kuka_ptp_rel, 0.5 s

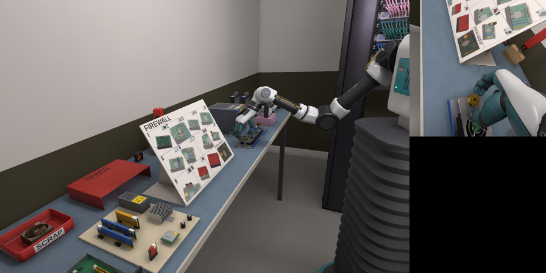R joints 31 18 88 36 -86 -27, 569 -292 55, 0 0 -100, 86 51 0, 35, tips 15 22 124, 23 72 125, 6 72 125, -10 41 63, -22 40 57. Torso joints 395. Base. Camera 563 854 479, 17 -92 -34, -99 -16 -6

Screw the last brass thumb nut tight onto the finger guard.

PTP_REL {A1 0.61, A2 0.26, A3 0.74, A4 0.21, A5 -1.18, A6 0.61}
GRIP(35.7)
SET_ring({ring_x 0.1, ring_y -2.1, ring_z 2.1})
SET_little({little_x 0.1, little_y -1.3, little_z 2.8})
